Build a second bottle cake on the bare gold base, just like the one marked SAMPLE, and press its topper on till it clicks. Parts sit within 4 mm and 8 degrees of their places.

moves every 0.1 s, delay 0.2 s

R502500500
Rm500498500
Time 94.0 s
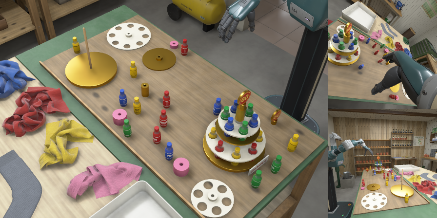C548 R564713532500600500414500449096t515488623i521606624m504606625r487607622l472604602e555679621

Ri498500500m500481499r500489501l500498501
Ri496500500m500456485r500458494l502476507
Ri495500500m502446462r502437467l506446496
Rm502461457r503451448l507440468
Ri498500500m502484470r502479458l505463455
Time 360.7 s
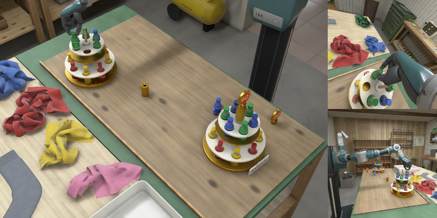C548 R407738569498598483401500513006t516532624i516561625m507544566r490542558l479541553e493706632

R502504500
R502504500
R502504501
R502504501
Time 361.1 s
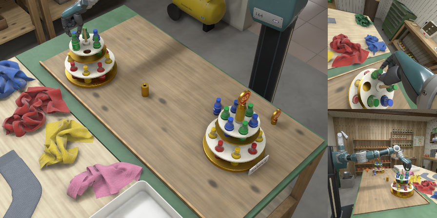C548 R407741569498599483401500513006t516532624i516561625m507544566r490542558l479541553e493707632

R502504500
R502504500
R502505500
R502505501
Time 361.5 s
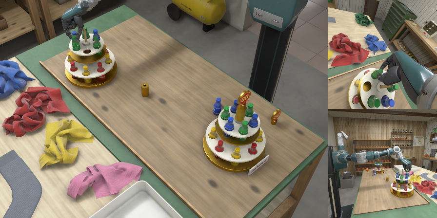C548 R407743569498598483401500513006t516532624i516561625m507544566r490542558l479541553e493708633

R502504501
R502503500
R502504500
R502503500t500503499i500497499
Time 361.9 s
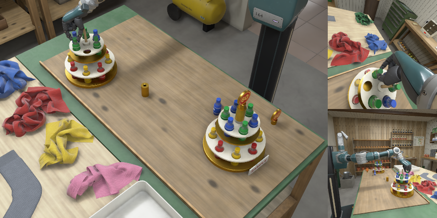C548 R407745569498599483401500513006t516532624i516561625m507544566r490542558l479541553e493709633

R502502501t499500500i500499500
Rt500499500i500501500
Rt500499500i500502500
Rt500498500i500502500
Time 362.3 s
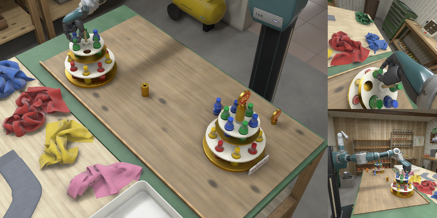C548 R407747569498598483401500513008t515530624i516562625m507544566r490542558l479541553e493709634

Rt500497500i500503500
Rt500494500i500507500m500500502r500500502l500499502
Rr500499505
Rm500500502l501498503
R501498500m500500506r500499505l501498503
R501493499t500499500r500500502
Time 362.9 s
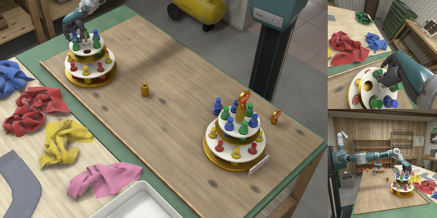C548 R407747569498598483401500513017t515525624i516569625m507544567r490541562l479540555e493709634

R504486498m499500505r500500502l500500502
R514479493
R527477488l500500501
R541483484500497500500i499500500l500500501
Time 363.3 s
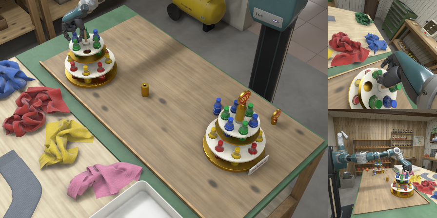C548 R407744569498599483401500513018t515524624i516570625m506544573r490540565l479538558e493709633

R550492481501495500500
R554500480502493500500
R554506479502491500500
R553512480502490499500
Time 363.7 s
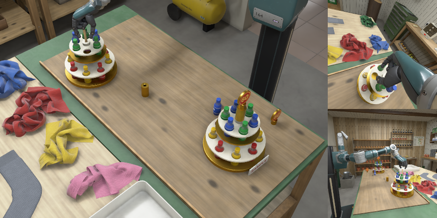C548 R422738563498599483400500510019t515524624i515570626m506544574r490540566l479539559e493707638

R553515480502490499500
R553516479502490499500
R553515479502489499500
R554513478502489500500e499501493
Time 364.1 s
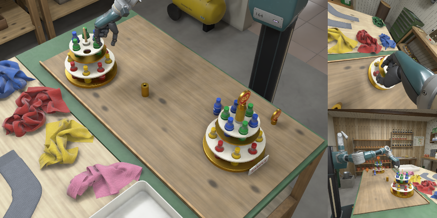C548 R447743554500599486400499495019t515524624i515570626m506544574r490540566l479539559e493709642

R554511479503489500500e499498491
R554509478503488500500
R553508478502488500500
R553507478502488500500
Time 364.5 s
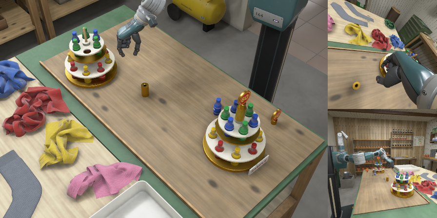C548 R469748545501599490402499479019t515524624i515570626m506544574r490540566l479539559e493709638

R554506479502488500500
R555506478502489500500
R554506478502489501500
R554507478502489501500
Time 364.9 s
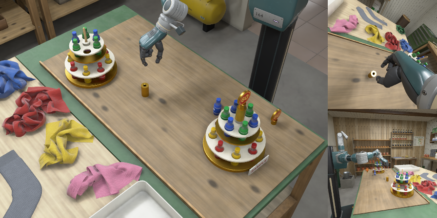C548 R488751537502600493407499464019t515524624i515570626m506544574r490540566l479539559e493709631

R554507479502489500500e504496467
R554508479502489500500e506497464
R554508479502490501500
R554510479502491501500
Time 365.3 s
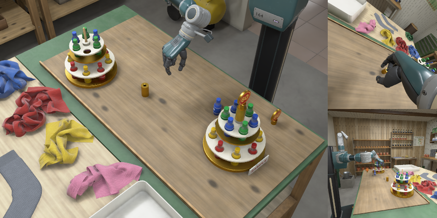C548 R513754528502600496414500449019t515524624i515570626m506544574r490540566l479539559e495708613

R553511479501491501500
R551513479501491501500
R547516481501493501500
R539518485501496500500
